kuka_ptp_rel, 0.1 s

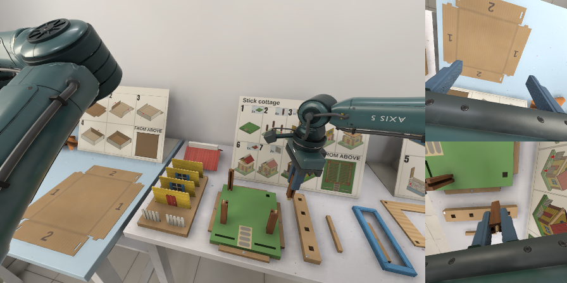R joints 112 26 -115 88 -70 76 -44, 505 -122 112, 0 -1 -100, 99 16 0, 16. L joints 117 0 94 82 63 90 99, 390 546 227, 0 0 -100, 0 100 0, 110. Torso joints 293. Base. Camera 117 19 463, 83 18 -53, 22 -98 0

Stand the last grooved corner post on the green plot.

R: PTP_REL {A1 1.23, A2 -1.24, A3 -1.63, A4 -0.47, A5 1.37, A6 -1.23, A7 8.16}
R: GRIP(8.7)
L: PTP_REL {A1 0.11, A2 0.02, A3 -0.08, A4 -0.10, A5 -0.09, A6 0.13, A7 0.03}
SET_torso({t1 -1.2})
